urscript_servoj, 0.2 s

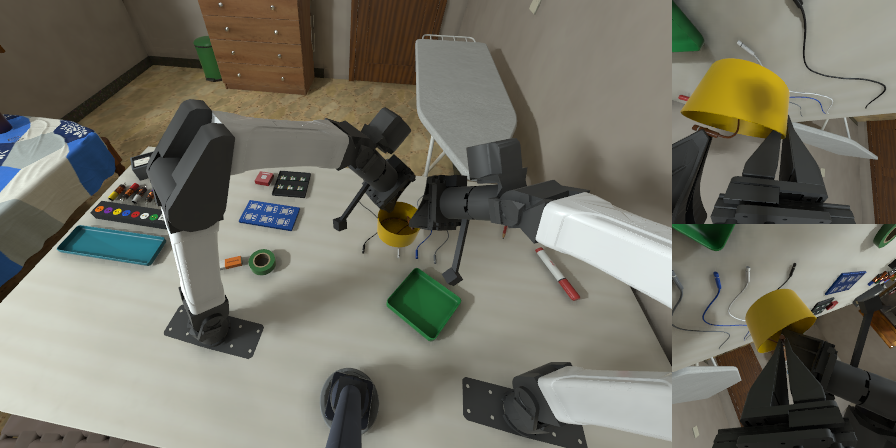R joints 32 -13 126 20 74 14, 334 -66 1002, 46 60 -65, -51 78 36, 4. L joints 40 16 98 28 81 -6, 395 -8 967, 37 -51 -78, 76 64 -5, 4. Camera -65 7 1470, 60 15 -78, 24 -97 0
servoj([0.5499, -0.2206, 2.1912, 0.3426, 1.2953, 0.2462]) # right
rq_move(240) # right
servoj([0.6965, 0.2729, 1.7111, 0.4931, 1.4188, -0.1038]) # left
rq_move(240) # left

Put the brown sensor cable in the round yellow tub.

servoj([0.6246, -0.2025, 2.2343, 0.2348, 1.4301, 0.2307]) # right
rq_move(255) # right
rq_move(255) # left
